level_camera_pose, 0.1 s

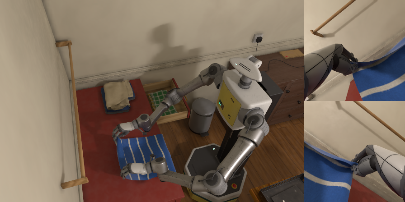R -240 1392 929, -66 70 -27, -65 -71 -27, 0, tips 19 53 131, 27 61 136, 6 56 134, -11 52 132. L -162 1384 665, -69 71 -13, 70 71 13, 0, tips 19 -54 131, 27 -61 137, 5 -58 136, -11 -52 131. Base. Camera 2328, 0 74 68, 100 0 0
R440848482434570473435429473000t500500500i500500500m500500500r500500500 L459846416431571487570571513000t500500500i500500500m500500500r500500500 B500500500

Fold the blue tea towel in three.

R439849482435570473435429473000t502526485i493474488m500491496 L459847416431571487570571513000t503474485i493525488m500512493
